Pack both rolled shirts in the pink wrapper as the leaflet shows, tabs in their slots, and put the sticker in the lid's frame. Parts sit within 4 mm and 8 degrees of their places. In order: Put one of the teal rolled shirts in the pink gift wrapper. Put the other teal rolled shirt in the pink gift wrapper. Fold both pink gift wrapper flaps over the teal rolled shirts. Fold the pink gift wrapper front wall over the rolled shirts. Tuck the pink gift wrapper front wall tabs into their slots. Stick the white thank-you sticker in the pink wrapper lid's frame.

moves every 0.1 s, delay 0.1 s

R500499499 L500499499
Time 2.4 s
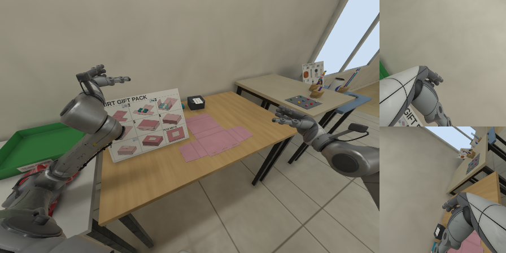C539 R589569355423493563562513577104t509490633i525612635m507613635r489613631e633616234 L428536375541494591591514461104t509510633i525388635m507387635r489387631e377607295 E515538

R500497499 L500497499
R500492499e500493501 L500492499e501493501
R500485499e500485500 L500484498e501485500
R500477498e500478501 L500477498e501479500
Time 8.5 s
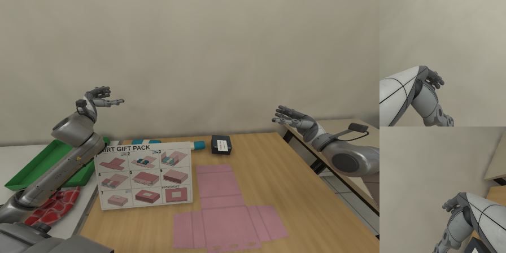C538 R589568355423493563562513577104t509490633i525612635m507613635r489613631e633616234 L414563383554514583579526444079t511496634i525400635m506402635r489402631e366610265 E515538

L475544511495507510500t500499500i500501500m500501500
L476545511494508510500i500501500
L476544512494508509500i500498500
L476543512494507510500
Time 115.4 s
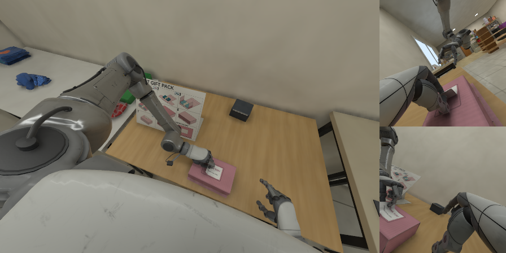C557 R572644264487577563517440578052t511504634i516597636m507547580r489544572e646579192 L524661294548585479418552523000t519455622i520444624m507451568r489453560e440569354 E521556

Lt500493498
L499501500
hold
L499501500501500501500t500495498i501508495
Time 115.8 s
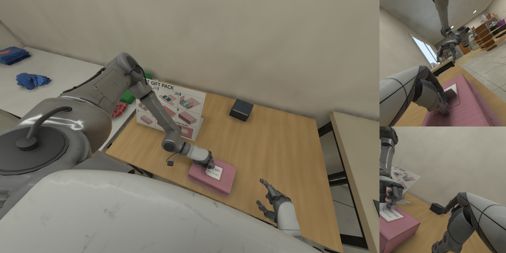C557 R572644264487577563517440578052t511504634i516597636m507547580r489544572e646579192 L524661294547586480417551523000t519455622i520444624m507451568r489453560e440569354 E521556

L501500499503500505500t500498499i501503498
L503500499505500511500t500501500i501500500e492501499
L505499498507500515500i500499500
L505497495507500516500t500501500
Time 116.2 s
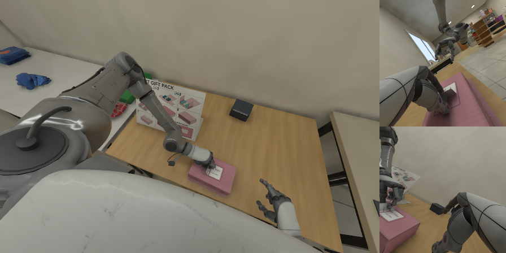C557 R572644264487577563517440578052t511504634i516597636m507547580r489544572e646579192 L525661294537592484412540525000t519456621i520443624m507451568r489453560e438569354 E521556

L505498495508500517500t499502501i499499500
L505500496509500517500t499504500i499497500
L504502498510500518500t498508501i499493500m500501503r500501503e577457499
L503502498509500518500t498514501i499491500m500501505r500503506e574460491
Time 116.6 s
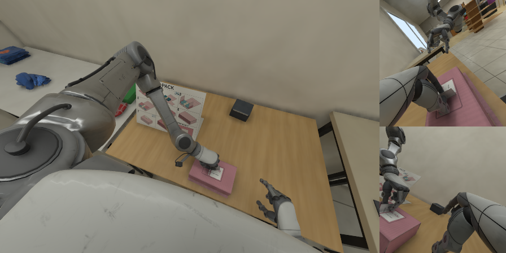C557 R572644264487577563517440578052t511504634i516597636m507547580r489544572e646579192 L526661293517598493406518529000t519456621i519441624m507451568r489453560e456559356 E521556

L502503499509500519500t497517502i499491500m499500506r500503507
L500504499509500518500t497516502m499500507r500502507
L500503500509500517500t498510501m500500506
L500501500508500515500i500498500m500501504r500500503
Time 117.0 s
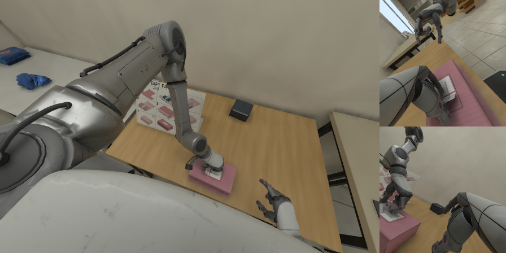C557 R571645264487577563517440578052t511504634i516597636m507547580r489544572e646580192 L526663293487599506405486529015t516474622i518432623m507452576r489457569e491540347 E521556

L499501500505500509500t500498499i500501500m500500503e531484482
Lt501491498i501504499m500500499r500500499
Lt501486497i501508498m500500497r500500497
Lt501484496i502511496
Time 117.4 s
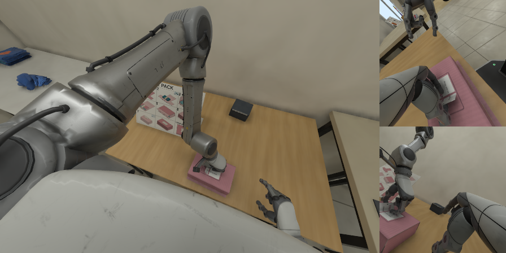C557 R571644264487577563517440578052t511504634i516597636m507547580r489544572e645579193 L525662294477596512408474528011t516471621i519436621m507453578r489457570e498535343 E521556

Lt498506504m500500497r500500497
Lt495527505
Lt494532506i500501500
Lt495531501
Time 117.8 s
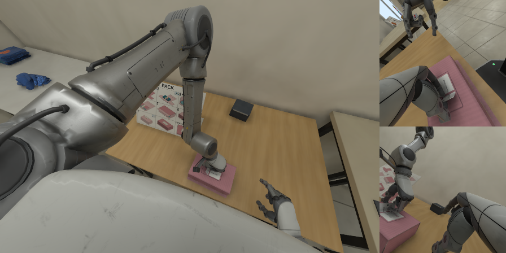C557 R571644264487577563517440578052t511504634i516597636m507547580r489544572e646579192 L526663294476596512408474528015t514481625i521445618m507453574r489457566e499536342 E521556

Lt497519501
Lt499508502
L499499499
Lt500500501
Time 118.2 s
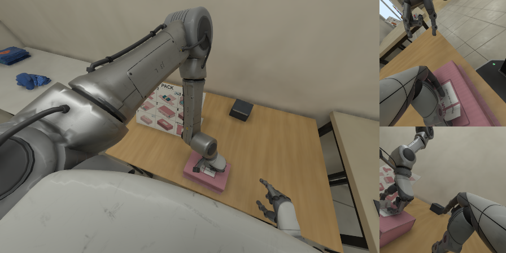C557 R571644264487577563517440578052t511504634i516597636m507547580r489544572e646579192 L526663294477597512408474528038t510503627i521445618m507453574r489457566e499536342 E521556

Lt500500501
Lt500501501
Lt500501501
Lt500501501
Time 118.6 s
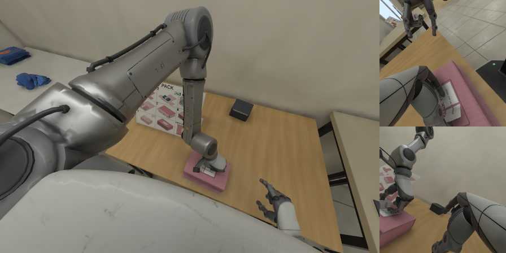C557 R571644264487577563517440578052t511504634i516597636m507547580r489544572e646579192 L526663294477596512408474528040t510505628i521445618m507453574r489457566e499536342 E521556

Lt500501501
L499499499t500501501
L500494499500500499500t500501501
L503490498500500498500t500501501e493496504
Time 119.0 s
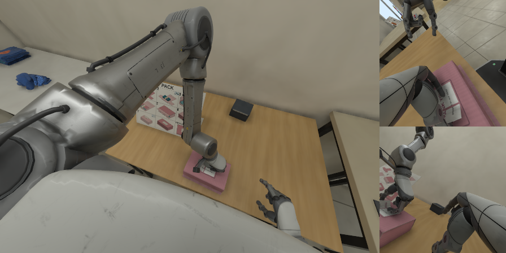C557 R571644264487577563517440578052t511504634i516597636m507547580r489544572e646579192 L526663293477597512408474528041t510506629i521445618m507453574r489457566e499535342 E521556

L509493495499499496500t500502500e486507509
L514499492497498494500t500503500e484517511
L512504493497498494500e488520508
L508507495498499495500t500500501e492519505
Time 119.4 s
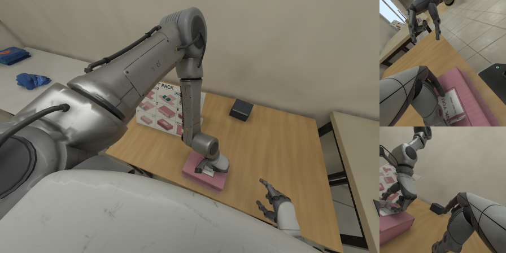C557 R571644264487577563517440578052t511504634i516597636m507547580r489544572e646579192 L531661291482598509406480527045t509510629i521445618m507453574r489457566e494539345 E521556

L503511497t500500501e496517503
L499513499
L498507500
L498503500
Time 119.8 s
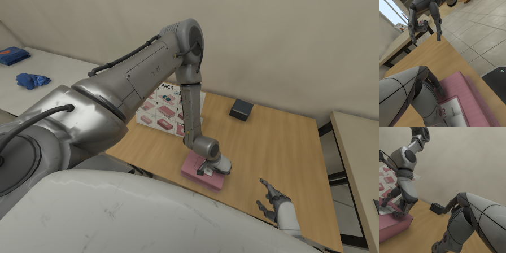C557 R571644264487577563517440578052t511504634i516597636m507547580r489544572e646579192 L532664290484598508405483527045t509510630i521445618m507453574r489457566e494543345 E521556

hold
hold
L497490500t505473496i496475505m500500506r500500505
L495478501499500497500t507464490i496473507
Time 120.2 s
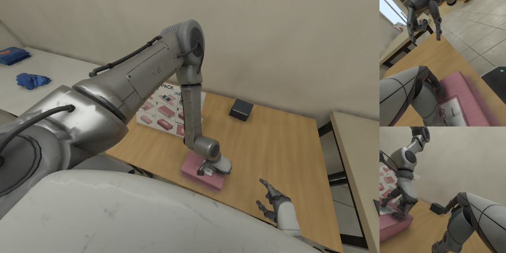C557 R571644264487577563517440578052t511504634i516597636m507547580r489544572e646579193 L532664291484598508405482526046t509510629i520444618m507453574r489457566e494542346 E521556

L488470504497500492500t506468493i497475507
L479468508495500488500t503486499i499484508e435496526
L472471512493500485500t500499508i500491508e415505527
L470475513492500484500t499504508i500494506
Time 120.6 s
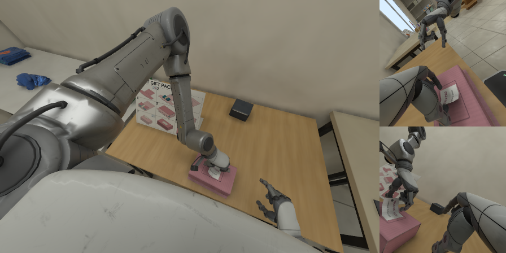C557 R571644264487577563517440578052t511504634i516597636m507547580r489544572e645579193 L527652293496600504404495527026t515474624i516411630m507453580r489457571e471539354 E521556

L470478512492500484500t498510506i500497503
L471478511492501484500t498515503
L472478511492501484500t497517501
L472480511493501484500t498515498
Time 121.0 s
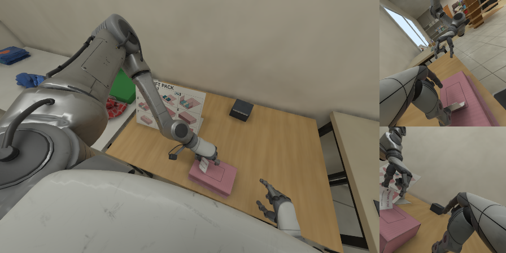C557 R572644263487577563517440578052t511504634i516597636m507547580r489544572e646579192 L519643296516598494405517527038t513484632i516407634m507453580r489457571e438546356 E521556

L474484511494500487500t499511497
L476487511495500490500t499507498
L479488510495500490500
L480487509495500489500t500502500
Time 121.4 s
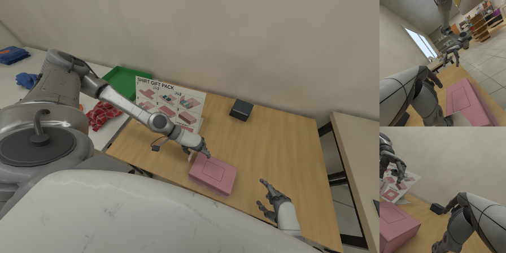C557 R572644264487577562517440578052t511504634i516597636m507547580r489544572e647579192 L509635302535592485411538525055t511501630i516407634m507453580r489457571e389569333 E521556

L479486508494500488500t500502500
L485489506496500491500
L493495503498500495500
hold
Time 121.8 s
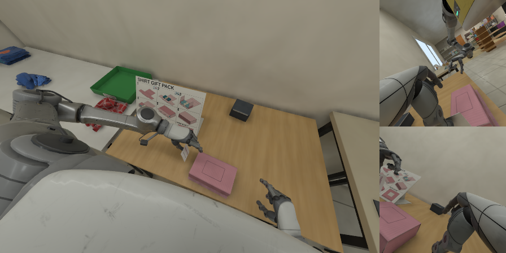C557 R572644264487577563517440578052t511504634i516597636m507547580r489544572e647579193 L502630305547586480417551523057t510503630i516407634m507453580r489457571e377579317 E521556

hold
hold
hold
L499499498
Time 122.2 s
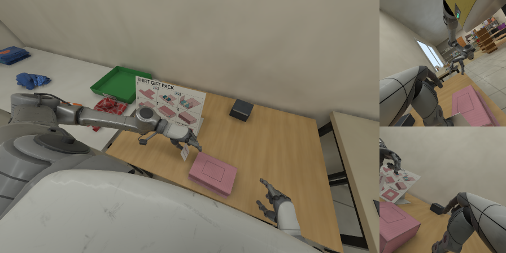C557 R572644264487577563517440578052t511504634i516597636m507547580r489544572e646579192 L502630305548585479417552523057t510503630i516407634m507453580r489457571e376579316 E521556

L500499498t500500501
L500499498
Lt500499500
Lt501497500
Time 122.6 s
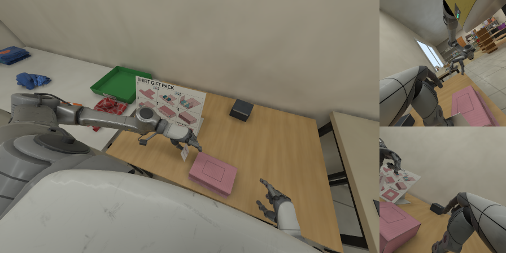C557 R572644264487577563517440578052t511504634i516597636m507547580r489544572e647579192 L502630304548585479417552523057t510503631i516407634m507453580r489457571e376579317 E521556

hold
Lt501497500
hold
Lt500499500
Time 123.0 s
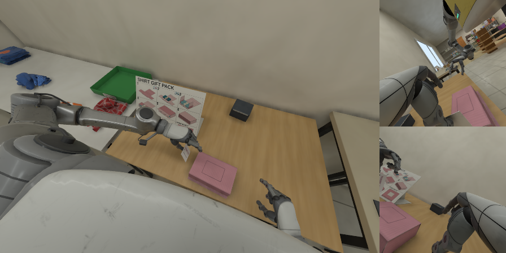C557 R572644264487577563517440578052t511504634i516597636m507547580r489544572e647579192 L502630304548585479417552523053t511499631i516407634m507453580r489457571e376579317 E521556

hold
hold
R495501501501498499500t501502500 L503500497500500499500t502492499i500503497
R491502502502496498500t501504499i500498500 L507502496499500498500t502491499i500505495
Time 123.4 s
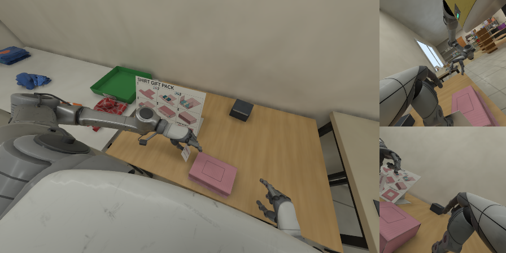C557 R572644264487577563517440578052t511504634i516597636m507547580r489544572e646580193 L502630304548585479417552523052t511498631i516407634m507453580r489457571e376580317 E521556

R488502503502495498500t501504498i500498499 L509503495499500497500i500505495
R488502504502496498500t501505496i500498499 L508503496499500497500i500504495
R487503504502495497500t501505495i500497497 L509502495499500497500t500499500i500504495
R486504504502495497500t501505495i499495495 L509503494499500497500i500504495
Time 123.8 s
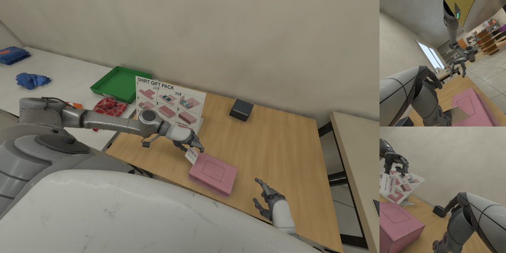C557 R567645266485575564510437577044t512511631i517594635m507547580r489544572e645584195 L506631303551583478419555522040t512489630i517414627m507453580r489457571e379585316 E521556

R485504504502494497500t501504495i500495495 L512504493498501496500i500505497
R484504505502494497500t501504495i500496495 L513504493498501496500i500505499
R484504505503494497500t501504496i500495495e497512513 L514504492498500496500i500505500
R483504505503494497500t501503497i500495495 L514505492498500496500i501505500
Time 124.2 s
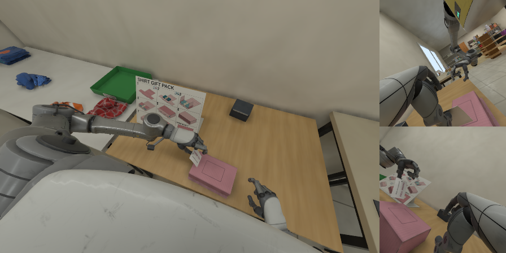C557 R561647268484574565501434575035t514517624i516587628m507547580r489544572e644589199 L511633300555580475423560521036t512489630i517420624m507453580r489457571e382593315 E521556

R484504505502494497500i500495496 L514505492498500495500i501505500
R484504505502493497500i500496498 L514505493498501495500i501505500
R484504505503493497500t500501500i500496499 L515504492498501495500i500505500
R484504505503494497500t500502500i500495500 L515504492499500496500i500505500
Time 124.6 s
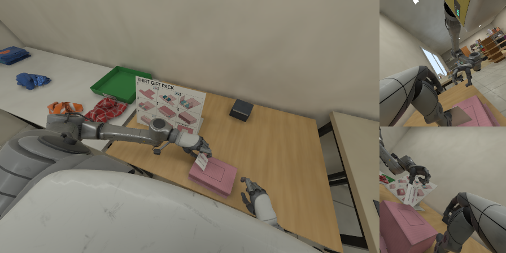C557 R554649271481572566491432572029t514519622i516581624m507547580r489544572e642594203 L518635297560575472427566520033t512489630i518427624m507453580r489457571e387603312 E521556

R486504504502495497500t501504500i501495500 L514504492499500496500i500505500
R487505504501495497500i501495500 L514505492498500496500i501505500
R488506503501495498500t501503500i501495500 L512505494498500496500i501505500
R489507503502496498500t500504500i500495500 L511503494498500496500i501505500
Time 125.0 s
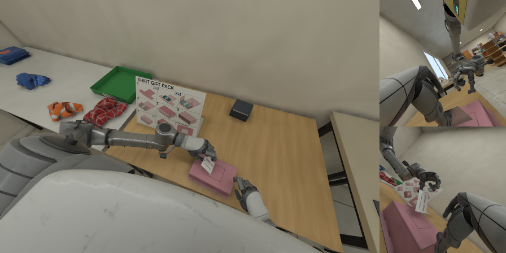C557 R548651273479571567483430569022t515522622i518575624m507547580r489544572e640598206 L524637294564571470431570518030t512489630i518432624m507453580r489457571e392611309 E521556

R491507502502497498500t500504500i500495500 L509503495499501497500i500505500
R493507502501497499500t501504500i501495500 L508503495499501497500i500505500
R496508501t501505500i501495500 L508503495i500505500
R498509500t501505500i501495500 L508503495499500498500i501505500
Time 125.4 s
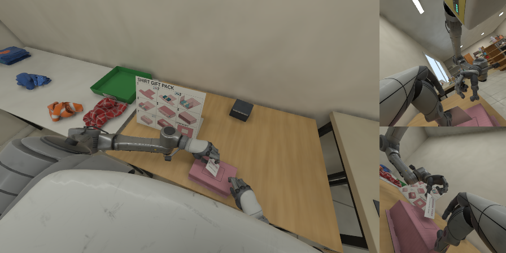C557 R545655274478570567478429567015t516527622i518569624m507547580r489544572e639601208 L528638292567567468435574517027t512489630i519438624m507453580r489457571e396616306 E521556

R499509499t501504500i500495500e498504505 L505507497i501505500
R499509499t501504500i500495500 L501512498t501494497i500501499
R500509500500500499500t500504500i500495500 L499515500t501489495i500503497m500500499r500500498
R500510499t501504501i501495500 L499515500t501487495i501505496m500500496r500500497
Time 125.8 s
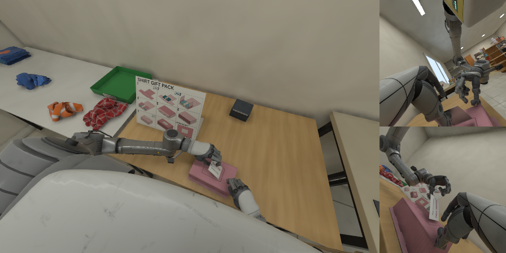C557 R544658274477570567478429567004t517534622i519563624m507547580r489544572e638603210 L530642291568566467436575517021t513485628i520443623m507453580r489457571e397619303 E521556

R499512500t501503501i501495500 L499509500t501489497i502507496r500500497
R499513501t500502501i500495499 Lt500493498i501506498m500500497r500500497
R499510502t500501502i500496500 L499500500t499496498m500500497r500500497
R499508502t499499503 Lt501492496i501508498m500500497r500500497
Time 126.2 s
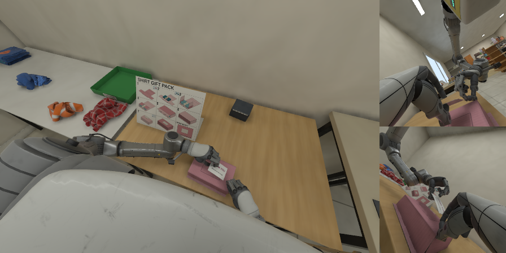C556 R545661274478571567477430567000t519547620i519559624m507547580r489544572e638603210 L530645292568566467436575517005t516473624i521450619m507453575r489457567e398620303 E521556

Rt499496502i501497498 Lt501490496m500500497r500499497
Rt499499500i501492496m500500499r500500499 Lt501492497m500500497r500499497
Rt500503499i502488494m500500496r500500497 Lt500495499m500500497r500499497
Rt500505498i503486493r500500497 Lt500495499m500500497r500499497
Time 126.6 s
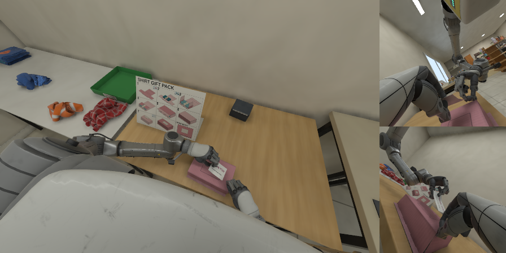C556 R545661274478571566477430568000t519548620i519560625m507547580r489544571e638603210 L530645292568566467436575517000t517467621i522455619m507453572r489456564e398620303 E521556

Rm500500496r500500497 L499500501t500495499m500499497
Rt501504498i502487493m500500497r500500497 L499500502t500495499r500499499
Rt501503498m500500497r500500497 Lt500496499m500499499r500499499
Ri500488493m500500497r500500497 Lt500496499r500499499
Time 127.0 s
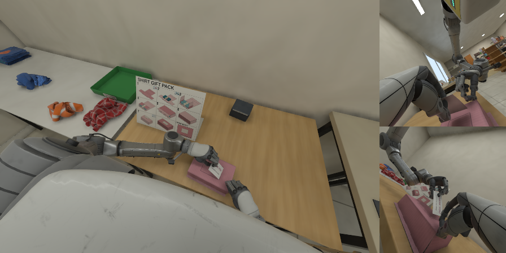C556 R545661274478571566477430568000t520549620i521559625m507547574r489544567e638603210 L530646292568566467435575517000t517467621i522455619m507452568r489454561e398620303 E521556

Rm500500497r500501497 Lt500496499
Rt501503498m500500497r500501497 Lt500496499
R498501503t501502498i500489493m500500497r500501497 Lt500496499
R498492502m500501497r500501497 L500499500500499500500t500496499i501503498
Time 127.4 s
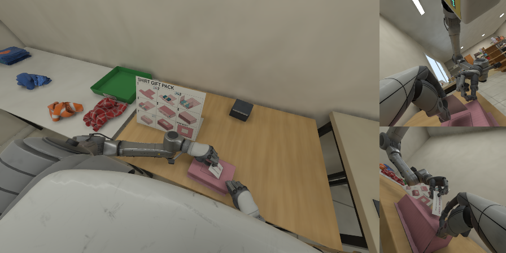C556 R545661274478571566477430568000t520548620i522559625m507547571r489545563e638603210 L530646292568566467435575517000t517467621i522455619m507452568r489454560e398620303 E521556

R499486502499502502500i500490494 L500499501500499501500t500496499
R501486501495505506500t500502500i499494497m500501498r500501498 L499498500500499501500t500496499
R502490501492508509500t499497501i498499499r499501499 L499498499500499501500t500496499
R503495501491510510500m500500502r500500502e499501495 L500499498500499501500t500496499
